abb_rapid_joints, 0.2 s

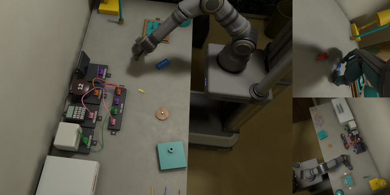R joints 11 42 22 101 109 -59 -77, 503 -59 2, -23 -18 -96, 61 -79 0, 17, tips 14 19 90, 14 60 91, 6 37 56. Torso joints 542. Base. Camera 439 741 1047, 1 -44 -90, -99 -11 4
MoveAbsJ [11.3,41.9,22.3,101.1,108.5,-58.6,-77.4], vmax, fine, tool0;
g_MoveTo 16.9;
Set_thumb [14.0,18.7,90.3];
Set_index [13.9,59.7,91.3];
Set_middle [5.7,36.7,56.1];
Set_torso [542.3];
Set_base [0.0,0.0,0.0];

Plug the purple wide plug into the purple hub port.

MoveAbsJ [9.0,46.0,22.5,93.7,115.8,-67.6,-73.0], vmax, fine, tool0;
g_MoveTo 14.3;
Set_thumb [13.9,20.3,89.4];
Set_index [15.0,56.5,90.1];
Set_middle [5.7,36.7,56.2];
Set_base [0.0,0.2,0.0];
